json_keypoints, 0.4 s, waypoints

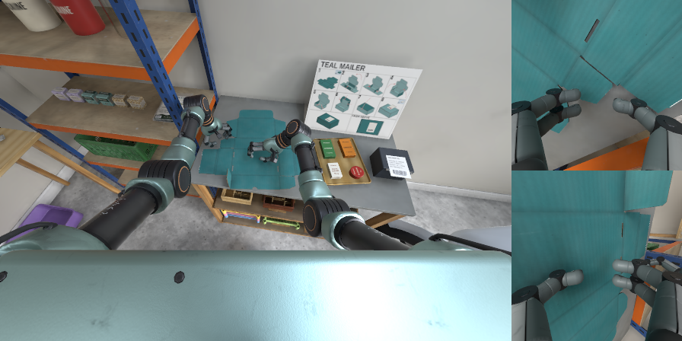R 564 3 30, 3 66 -75, 2 75 66, 36, tips 0 -25 127, 12 28 131, -12 28 131. L 663 166 26, 13 -20 -97, -53 81 -23, 40, tips 0 29 129, 12 -28 131, -12 -28 130. Base. Head 0 60. Camera 113 1 688, 50 0 -86, 0 -100 0
{"right": {"points": [559.8, -76.2, 120.1, 563.0, -17.8, 11.7, 564.4, 24.2, 48.8], "thumb": [0.0, -25.2, 126.8], "index": [11.5, 27.8, 130.6], "middle": [-11.5, 28.0, 130.8]}, "left": {"points": [647.7, 189.5, 143.1, 646.9, 190.3, 19.4, 678.7, 141.4, 33.5], "thumb": [0.0, 29.2, 129.3], "index": [11.5, -28.0, 130.6], "middle": [-11.5, -27.8, 130.4]}, "base": [0.0, 0.0, 0.000], "head": [0.001, 1.047]}

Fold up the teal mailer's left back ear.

{"right": {"points": [559.1, -80.1, 98.8, 560.5, -22.7, -12.4, 561.8, 28.6, 36.9], "thumb": [0.0, -40.7, 131.2], "index": [11.5, 27.8, 131.3], "middle": [-11.5, 27.8, 131.3]}, "left": {"points": [652.8, 189.4, 139.2, 651.3, 191.5, 15.5, 684.2, 143.0, 29.0], "thumb": [0.0, 29.0, 129.2], "index": [11.5, -27.6, 130.3], "middle": [-11.5, -27.6, 130.3]}, "base": [0.0, -0.2, 0.000]}
